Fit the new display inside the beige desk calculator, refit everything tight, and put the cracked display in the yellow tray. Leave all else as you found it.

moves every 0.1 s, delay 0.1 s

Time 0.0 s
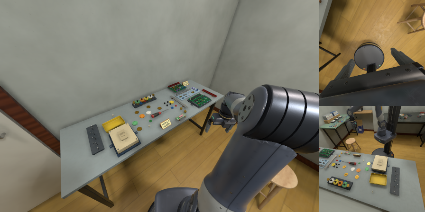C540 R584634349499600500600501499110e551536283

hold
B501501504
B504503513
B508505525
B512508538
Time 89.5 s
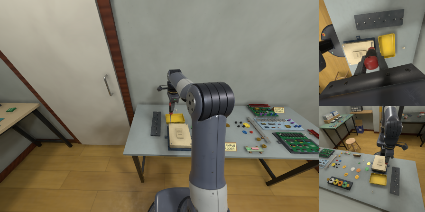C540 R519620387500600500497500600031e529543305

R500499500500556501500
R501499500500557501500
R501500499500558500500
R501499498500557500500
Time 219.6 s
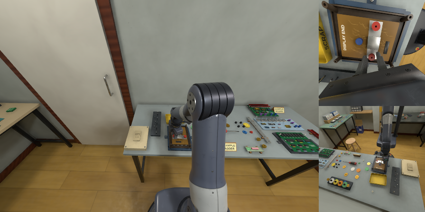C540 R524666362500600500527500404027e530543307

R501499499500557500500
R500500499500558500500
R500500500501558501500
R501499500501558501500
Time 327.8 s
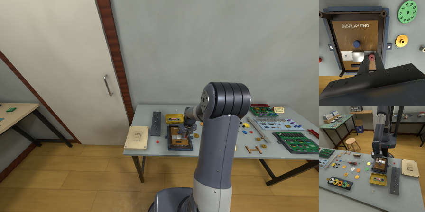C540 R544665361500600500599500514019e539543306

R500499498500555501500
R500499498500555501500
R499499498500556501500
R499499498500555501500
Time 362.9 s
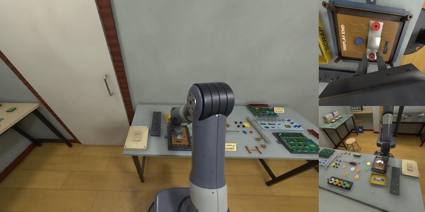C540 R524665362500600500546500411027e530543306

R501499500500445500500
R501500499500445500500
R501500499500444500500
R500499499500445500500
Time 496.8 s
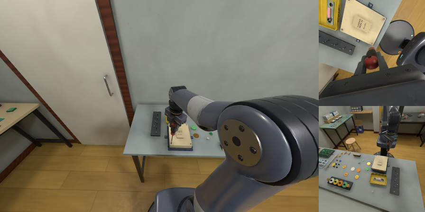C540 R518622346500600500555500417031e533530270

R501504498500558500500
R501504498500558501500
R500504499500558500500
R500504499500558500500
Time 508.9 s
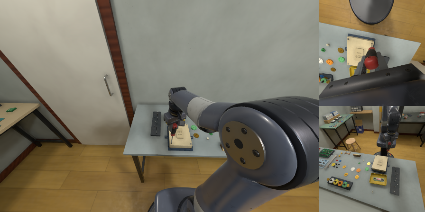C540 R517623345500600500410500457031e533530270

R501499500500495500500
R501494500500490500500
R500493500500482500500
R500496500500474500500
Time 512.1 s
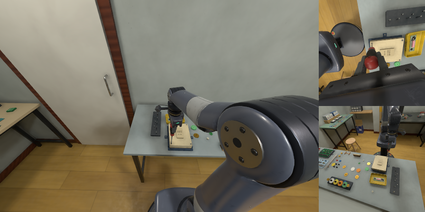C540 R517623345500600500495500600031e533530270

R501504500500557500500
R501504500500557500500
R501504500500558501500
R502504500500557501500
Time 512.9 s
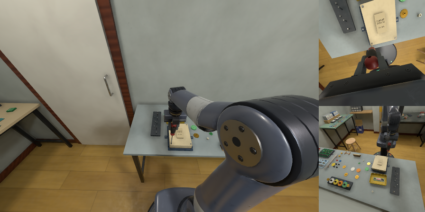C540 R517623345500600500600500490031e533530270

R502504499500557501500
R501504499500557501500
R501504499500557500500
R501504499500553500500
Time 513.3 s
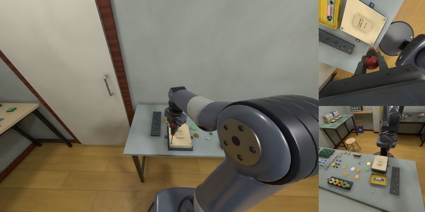C540 R517623345500600500559500419031e533530271

R501504499500534501500
hold
R500504499500503500500
hold
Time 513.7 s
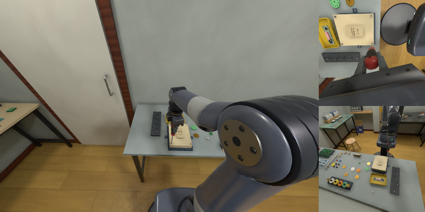C540 R518623345500600500523500403031e533530270

hold
R501504499500523501500
R501504499500545501500
R500504499500553501500
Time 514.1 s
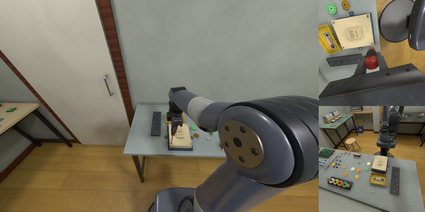C540 R518623345500600500501500400031e533530270

R500504499500551500500
R500504499500533500500
hold
hold
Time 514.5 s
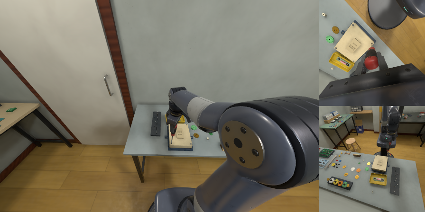C540 R517623345500600500448500414031e533530270

hold
R501502500500498500500
R501500500500494500500
R501497500500494500500
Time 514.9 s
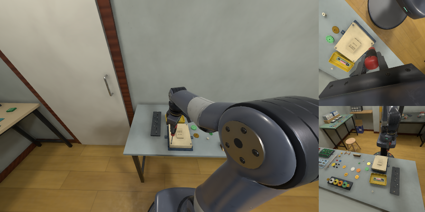C540 R518623345500600500451500413031e533530270

R500494500500494500500
R501489500500485500500
R502486500500473500500
R505487500500461500500
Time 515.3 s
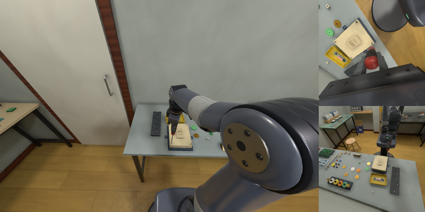C540 R518619345500600500468500405031e533529268

R507489500500452500500
R510491500500449499500
R512493500500447499500
R513496499500447500500
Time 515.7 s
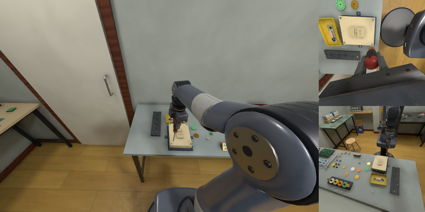C540 R521615345500600500539500408031e534529266

R513498499500447500500
R513499499500447499500
R513500499500447499500
R513500499499447499500
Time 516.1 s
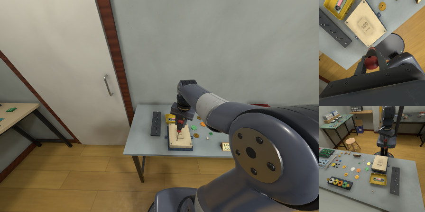C540 R526614345500600500594500465031e534529265

R513501499500447499500
R514501499500447499500
R514501498500447499500
R513501498500447500500
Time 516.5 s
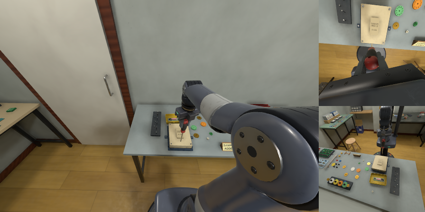C540 R532615344500600500591500542031e535529265

R513501498500447500500
R514500498500447499500
R514500498500447499500
R513501498499447499500
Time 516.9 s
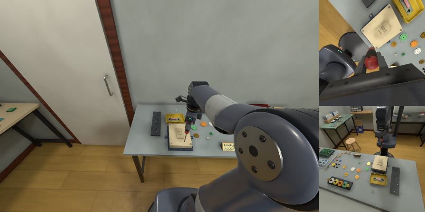C540 R538615343500600500532500595031e535529264

R514501498499447499500
R514501498500447500500
R514501498500448500500
R514501498500449499500
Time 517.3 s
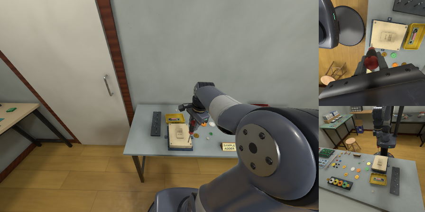C540 R544616343500600500454500589031e536529264

R513501499500452499500
R509500499500464500500
R506500499500477500500
R503500500500489500500
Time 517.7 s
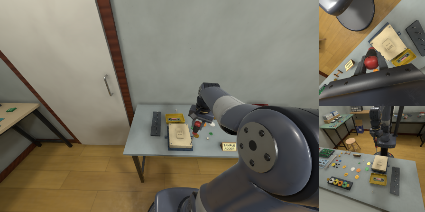C540 R548616342500600500411500545031e536529264

R501500500500496500500
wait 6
R500500500
hold
hold
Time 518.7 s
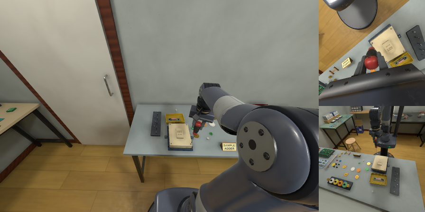C540 R549617342500600500408500539031e536529264

hold
R501505502
R501511503
R501511502
R501507500500501500500
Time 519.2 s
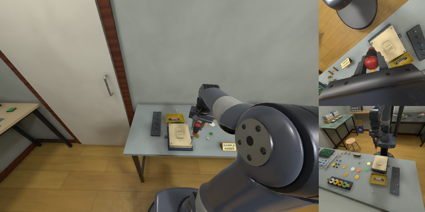C540 R549619343500600500408500539031e537529266

R501506499500505500500
R500505499500513500500
R500503500500532500500
R500503500500549500500
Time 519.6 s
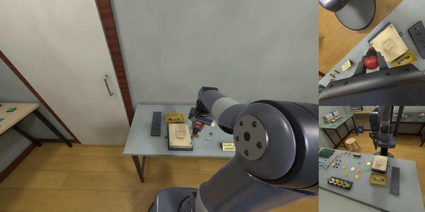C540 R549622343500600500412500548031e537529267

R500503500500556500500
R500503501500558500500
R500503501500558500500
R500503501500558500500
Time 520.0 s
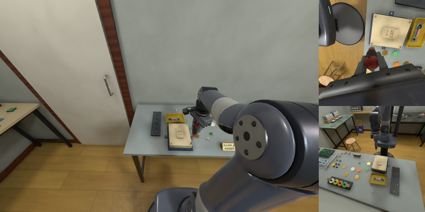C540 R549622344500600500473500596031e537529268

R500503500501558500500
R501503500501558500500
R501503501500558501500
R501503501500558501500
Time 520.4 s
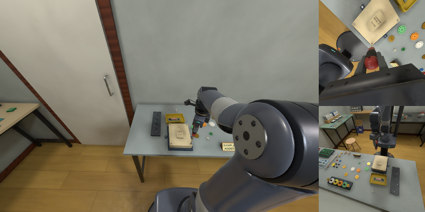C540 R549622344500600500556500583031e537529268

R501503500500558500500
R501503500500559500500
R501503500500558500500
R501503499501558501500
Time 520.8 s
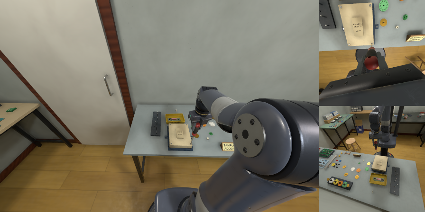C540 R549622344500600500600500509031e537529268

R502503499501557501500
R501503499500558501500
R501503499500558500500
R501503499500559500500
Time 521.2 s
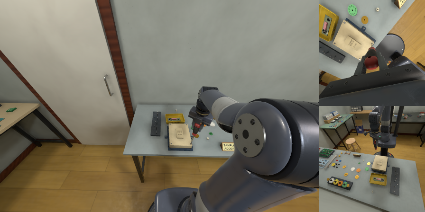C540 R550622344500600500571500430031e537529268

R501503499500559500500
R500503499500558500500
R500503498501558500500
R500502498501558500500
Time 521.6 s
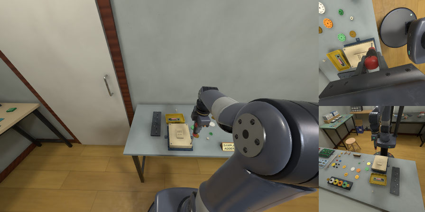C540 R550622344500600500491500400031e537529268

R500502499500558501500
R500502499500558501500
R500502499500558500500
R499502499500554500500
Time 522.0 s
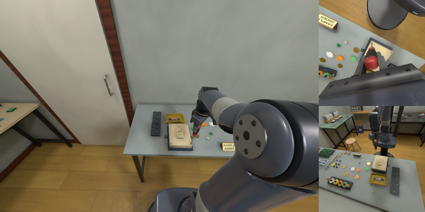C540 R549622343500600500418500443031e537529268

R500502500500534500500
R500502500500512500500
hold
hold
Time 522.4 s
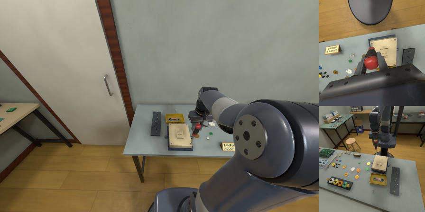C540 R549622343500600500400500491031e537529268

R501498499500495500500
R501494500500489500500
R501493500500482500500
R500496500500474500500
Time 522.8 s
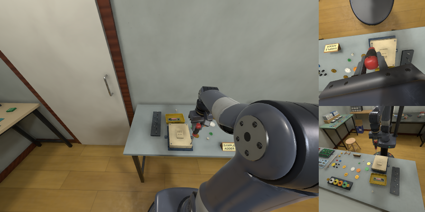C540 R549621343500600500401500484031e537529267

R500499500500461500500
R501499500500449500500
R501499500500444500500
R501500500500443500500
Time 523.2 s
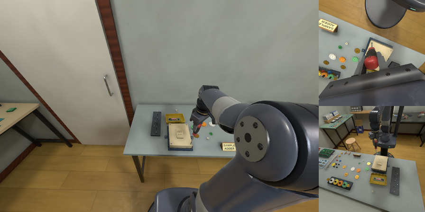C540 R549620343500600500426500432031e537529267

R501500500500442500500
R501500500500443499500
R500499501500443499500
R500499501499443500500
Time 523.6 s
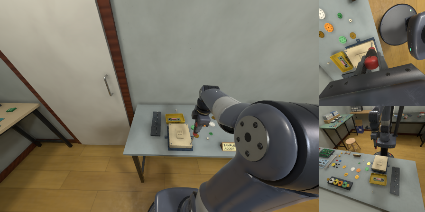C540 R550620344500600500504500400031e537529267

R500500500499444500500
R500500500500442500500
R500499500500442500500
R500499500500443499500
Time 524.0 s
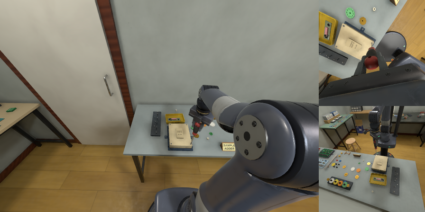C540 R549620344500600500579500439031e537529267

R499500500500443499500
R499500500500443500500
R500500500499442500500
R500499499499443500500
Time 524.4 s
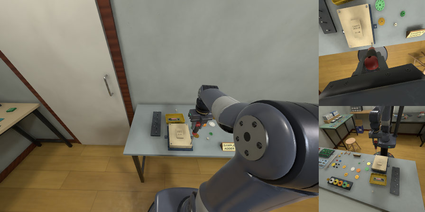C540 R549620344500600500598500521031e537529267

R499499499500443500500
R500499499500443500500
R500500499500443499500
R500500499500445499500
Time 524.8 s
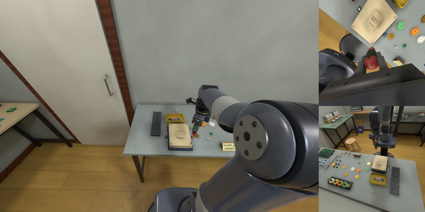C540 R549620344500600500547500588031e537529267

R500501499500458500500
R501503499500475500500
R501506499
R500508499500505500500
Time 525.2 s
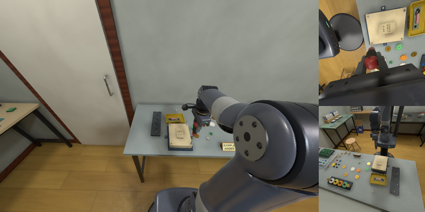C540 R549621344500600500486500599031e537529267

R500506500500527500500
R500504500500547500500
R501504501500556501500
R501504500500557501500
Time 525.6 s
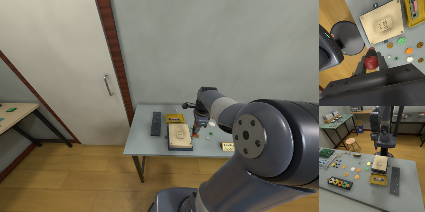C540 R549622344500600500522500597031e537529268

R501504500500557500500
R501504500500558500500
R501504500500558500500
R501504500500558500500
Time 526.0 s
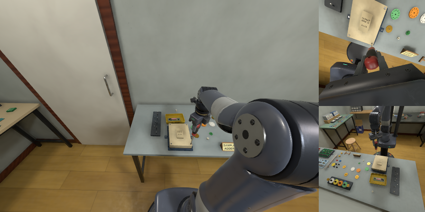C540 R549622344500600500588500547031e537529268

R501504499501559500500
R501504499501558501500
R502504499500558501500
R501504500500557501500
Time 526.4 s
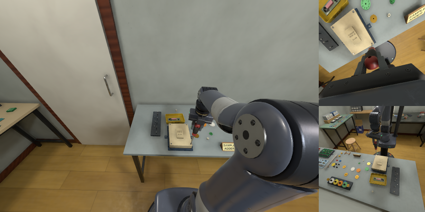C540 R549622344500600500593500463031e537529268

R501504499500557500500
R500504499500558500500
R501504499501558500500
R501504499501558501500
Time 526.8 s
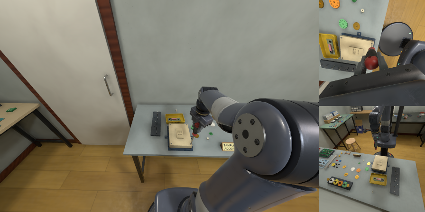C540 R550622344500600500532500405031e537529268

R501504499501558501500
R500504499500558500500
R499504499500558500500
R500504499501558500500
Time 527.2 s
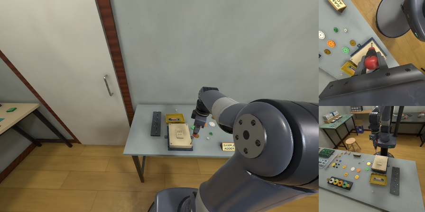C540 R550622344500600500449500414031e537529268

R500504499501558500500
R500504500500554500500
R500504500500534500500
R500504500500513500500
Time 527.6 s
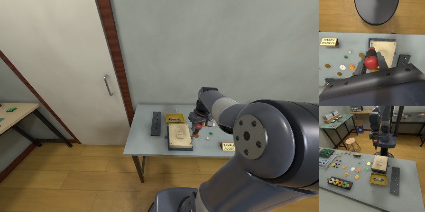C540 R549622343500600500402500481031e537529268

hold
hold
R501499500500495500500
R501494500500489500500
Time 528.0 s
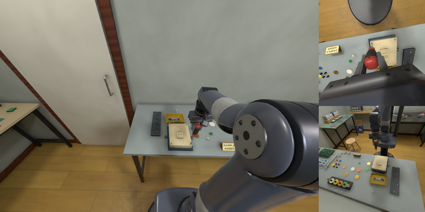C540 R549622343500600500400500492031e537529268

R501493500500482500500
R501496499500474500500
R501498499500461500500
R501499500500449500500
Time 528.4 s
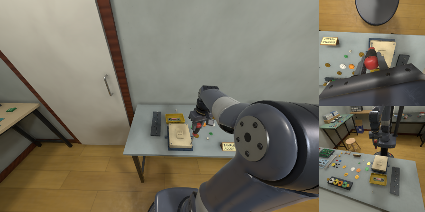C540 R549620343500600500406500465031e537529267

R501500500500444500500
R501500501500443500500
R500500500500443500500
R500499500500443499500
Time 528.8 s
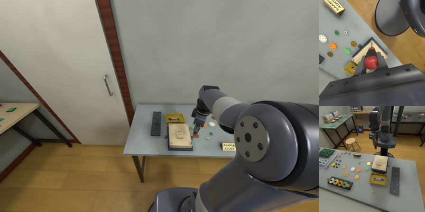C540 R550620343500600500461500408031e537529267

R500499500500443499500
R500500501499443500500
R500500501499442500500
R500500500500443500500
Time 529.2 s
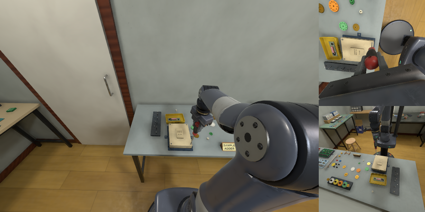C540 R549620344500600500546500411031e537529267

R500499500500443500500
R500499500500442499500
R500500500500443499500
R500500500499443500500
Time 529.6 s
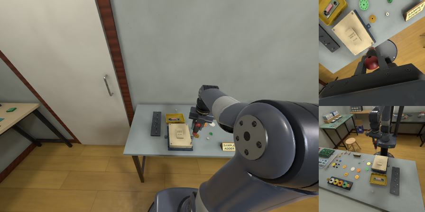C540 R549620344500600500598500478031e537529267

R500499499499442500500
R499499499500442500500
R499500499500443500500
R500500499500443499500
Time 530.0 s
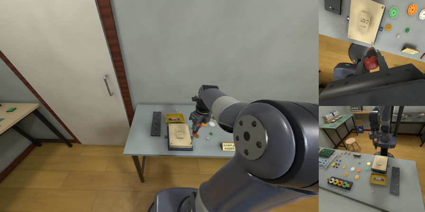C540 R549620344500600500580500560031e537529267

R500500499500443499500
R500499499500445500500
R500501499500458500500
R501503500500475500500
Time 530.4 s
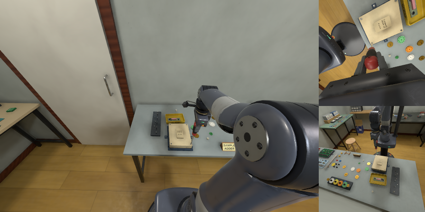C540 R549620344500600500506500600031e537529267

R500506500
R500508499500505500500
R500506500500527500500
R501504500500547500500
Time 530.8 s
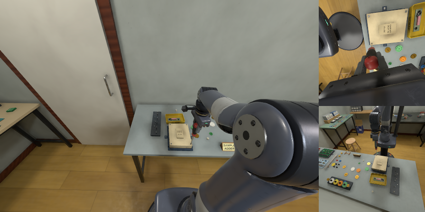C540 R549622344500600500488500599031e537529268

R501504500500556501500
R501504500500558501500
R501504500500557500500
R501504500500557500500
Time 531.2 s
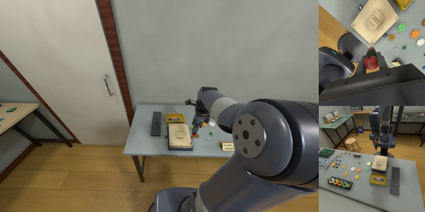C540 R549622344500600500561500579031e537529268

R501504500500558500500
R501504500500558501500
R501504499500558501500
R501504499501558501500
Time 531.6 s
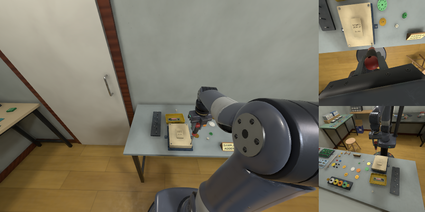C540 R549622344500600500600500506031e537529269

R501504499500558500500
R501504499500558501500
R501504499500557501500
R500504499501558500500
